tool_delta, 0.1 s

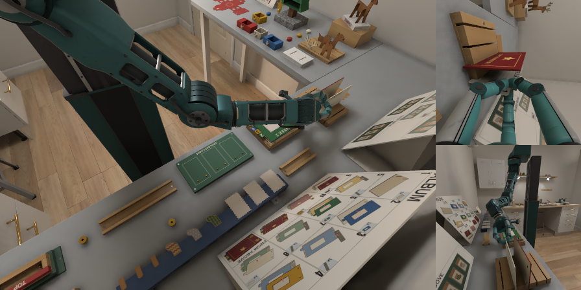R 358 516 532, 79 26 56, 50 -81 -32, 0, tips 0 -6 151, 5 3 152, -8 5 152. Base. Camera 607, -1 82 57, 100 1 0

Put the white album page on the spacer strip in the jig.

R501501498500500500542t500528478i465480463m536479465 B500500500
